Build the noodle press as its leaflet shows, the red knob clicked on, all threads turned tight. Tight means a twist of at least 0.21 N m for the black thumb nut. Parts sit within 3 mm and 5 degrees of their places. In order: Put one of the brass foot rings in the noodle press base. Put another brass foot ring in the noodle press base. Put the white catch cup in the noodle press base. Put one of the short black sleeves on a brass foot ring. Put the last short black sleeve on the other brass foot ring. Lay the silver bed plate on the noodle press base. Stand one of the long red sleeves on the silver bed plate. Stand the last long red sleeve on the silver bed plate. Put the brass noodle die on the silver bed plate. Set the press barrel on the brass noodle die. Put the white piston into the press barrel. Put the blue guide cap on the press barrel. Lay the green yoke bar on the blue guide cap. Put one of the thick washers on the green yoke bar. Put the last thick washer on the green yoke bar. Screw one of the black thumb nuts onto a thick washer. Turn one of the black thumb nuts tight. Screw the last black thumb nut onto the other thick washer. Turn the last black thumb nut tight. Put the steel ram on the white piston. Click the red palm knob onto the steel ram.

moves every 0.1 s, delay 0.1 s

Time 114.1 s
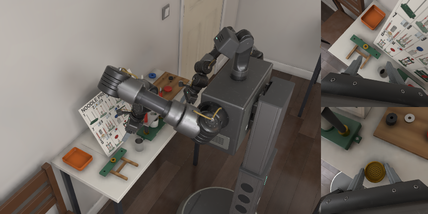C541 R530826623452588494487500599056e599735672 L455786529457590505512500599068e455680495

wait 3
R500492500
R500485498e497488502
R496480492500502500500e488486502
R492481483500503500500e475489499
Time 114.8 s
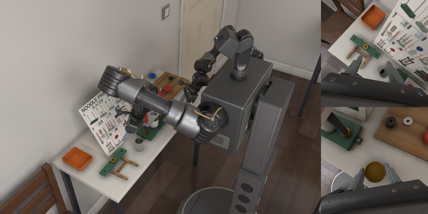C541 R530822622452588494487500599056e599733672 L455786529457590505512500599068e455680495

R487479471500505500500e454489493
R483477462500507500500e430481485
R480474455500509500500e405470470
R479473454500511499500e389457451
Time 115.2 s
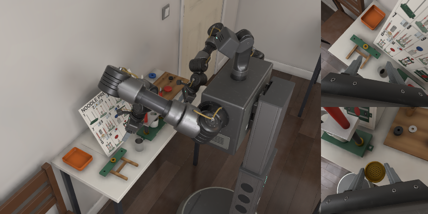C541 R524813608452588498497500600056e573724666 L455786529457590505512500599068e455680495

R475471457500512499500e389444432
R472471461501514500500
R466472465501515500500
R462474470501516500500
